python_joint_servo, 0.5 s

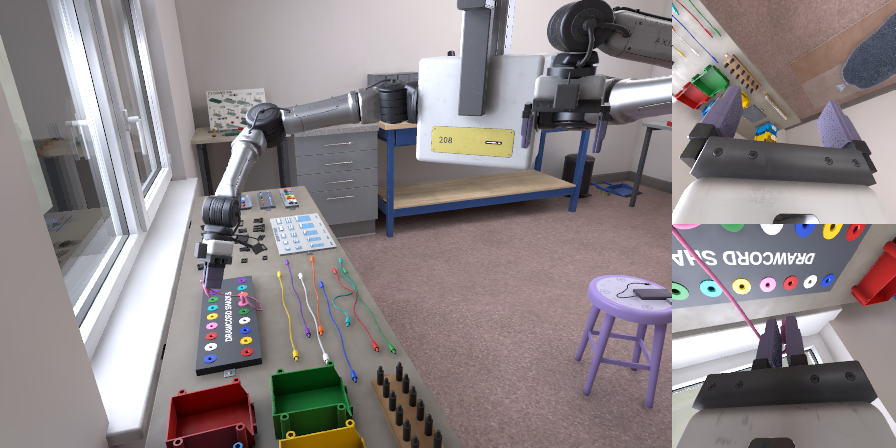R joints 79 61 -110 78 -96 34 -128, 599 -472 130, 44 8 -89, 41 87 29, 10. L joints 106 51 -81 117 109 -104 69, 429 220 482, 0 0 -100, 0 100 0, 94. Torso joints 356. Base. Camera 1225 250 634, -80 -47 -37, -49 87 -4
right.servo_j([1.386, 1.058, -1.922, 1.367, -1.669, 0.589, -2.242])
right.gripper.move(0.010)
left.servo_j([1.845, 0.883, -1.422, 2.040, 1.897, -1.807, 1.210])
left.gripper.move(0.094)
torso.move(0.356)
base.move(0.000, 0.000, 0.000)

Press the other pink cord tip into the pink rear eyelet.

right.servo_j([1.366, 0.990, -1.988, 1.336, -1.922, 0.573, -2.337])
right.gripper.move(0.000)
